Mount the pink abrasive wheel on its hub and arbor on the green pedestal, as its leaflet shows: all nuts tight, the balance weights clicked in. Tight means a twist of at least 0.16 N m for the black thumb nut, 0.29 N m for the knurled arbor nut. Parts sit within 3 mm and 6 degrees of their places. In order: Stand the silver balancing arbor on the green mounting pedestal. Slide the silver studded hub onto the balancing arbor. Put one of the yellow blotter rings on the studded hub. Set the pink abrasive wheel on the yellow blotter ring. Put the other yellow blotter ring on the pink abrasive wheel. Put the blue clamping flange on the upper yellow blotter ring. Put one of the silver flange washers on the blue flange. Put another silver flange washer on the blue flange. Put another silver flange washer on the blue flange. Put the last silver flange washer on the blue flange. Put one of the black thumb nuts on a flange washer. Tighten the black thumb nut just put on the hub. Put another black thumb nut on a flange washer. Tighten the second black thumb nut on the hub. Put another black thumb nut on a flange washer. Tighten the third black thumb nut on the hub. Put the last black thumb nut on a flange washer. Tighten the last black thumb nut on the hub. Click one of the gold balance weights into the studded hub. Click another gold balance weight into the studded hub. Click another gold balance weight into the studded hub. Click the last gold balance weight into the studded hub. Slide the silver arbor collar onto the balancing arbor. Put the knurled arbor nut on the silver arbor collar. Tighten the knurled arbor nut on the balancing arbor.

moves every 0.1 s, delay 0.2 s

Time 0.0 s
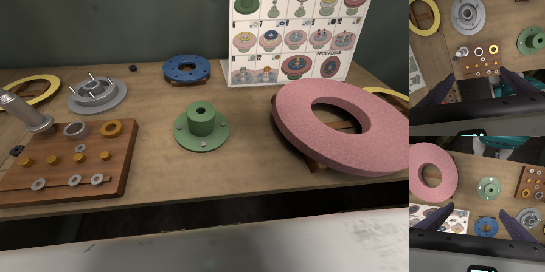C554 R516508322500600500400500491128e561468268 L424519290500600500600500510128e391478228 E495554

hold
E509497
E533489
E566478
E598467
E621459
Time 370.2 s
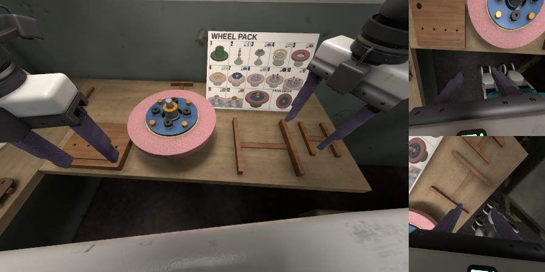C554 R560570301500600500548500412080e625504263 L443571283500600500599500514080e375520257 E495554

done
